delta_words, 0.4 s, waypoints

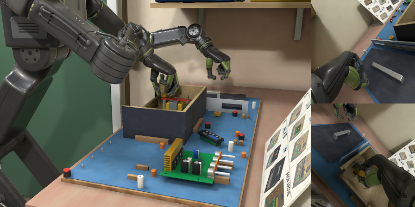R 25 300 1116, 0 100 2, 100 0 -3, 15, tips 16 32 124, 24 61 126, 6 63 124, -10 43 56, -22 42 51. L 245 304 1308, 11 98 -13, -67 18 72, 11, tips 18 -28 106, 18 -66 108, 6 -43 74, -10 -40 66, -22 -39 60. Base. Camera 390, 0 29 96, 100 1 0

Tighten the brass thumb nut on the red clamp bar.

R right 2 near 2 tipnear 1 cw 10 close 15t499521492i497486495m501496498r500500500l500500500 L near 1 tipaway 0 open 1t500500500i500501500m500500500r500500500l500500500 B500500500
